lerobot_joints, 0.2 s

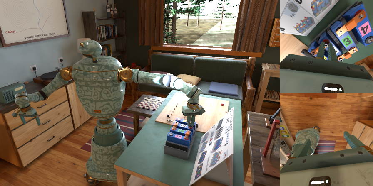R joints 14 52 5 115 164 164 124, 375 -430 48, -9 0 -100, 0 -100 0, 110. L joints 40 87 -24 64 123 -115 -147, 373 701 146, 1 0 -100, 34 -94 1, 12. Torso joints 306. Base. Camera 1380 575 802, -90 -17 -41, -17 98 -2
{"right_j1.pos": 13.7, "right_j2.pos": 51.7, "right_j3.pos": 4.8, "right_j4.pos": 114.6, "right_j5.pos": 164.2, "right_j6.pos": 164.2, "right_j7.pos": 123.8, "right_grip.pos": 100, "left_j1.pos": 39.6, "left_j2.pos": 86.8, "left_j3.pos": -24.1, "left_j4.pos": 63.7, "left_j5.pos": 123.2, "left_j6.pos": -115.3, "left_j7.pos": -146.8, "left_grip.pos": 11, "t1.pos": 306.3, "forward.pos": 0.0, "left.pos": 0.0, "turn_left.pos": 0.0}

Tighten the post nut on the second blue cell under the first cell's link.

{"right_j1.pos": 13.6, "right_j2.pos": 51.7, "right_j3.pos": 4.9, "right_j4.pos": 114.6, "right_j5.pos": 164.2, "right_j6.pos": 164.2, "right_j7.pos": 123.8, "right_grip.pos": 100, "left_j1.pos": 41.4, "left_j2.pos": 87.0, "left_j3.pos": -24.2, "left_j4.pos": 64.1, "left_j5.pos": 124.0, "left_j6.pos": -117.7, "left_j7.pos": -138.7, "left_grip.pos": 11, "t1.pos": 306.3, "forward.pos": 0.0, "left.pos": 0.0, "turn_left.pos": 0.0}
